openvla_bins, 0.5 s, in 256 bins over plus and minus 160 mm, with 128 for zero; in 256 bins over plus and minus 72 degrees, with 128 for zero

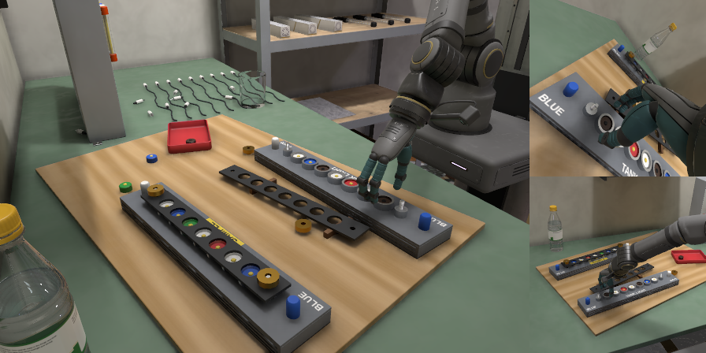R 199 22 670, 3 88 47, -82 29 -50, 50, tips 12 8 104, 18 71 106, 3 71 105. Base. Camera 411, -3 -88 -47

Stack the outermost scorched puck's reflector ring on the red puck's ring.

128 136 133 128 128 128 124 128 133 128 128 124 128 128 124 128 128 128 128
